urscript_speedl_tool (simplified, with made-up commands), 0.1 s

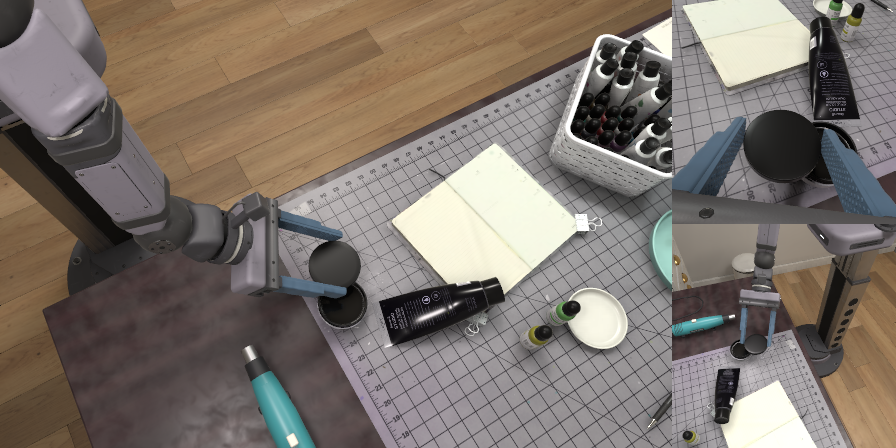R 29 758 262, 78 62 5, 6 0 -100, 80. Camera 827, 4 92 40, 100 -4 0

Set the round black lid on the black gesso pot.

speedl(in_tool([0.008, 0.121, 0.022, 0.00, 0.00, 0.00]), a=5)
rq_move(120)
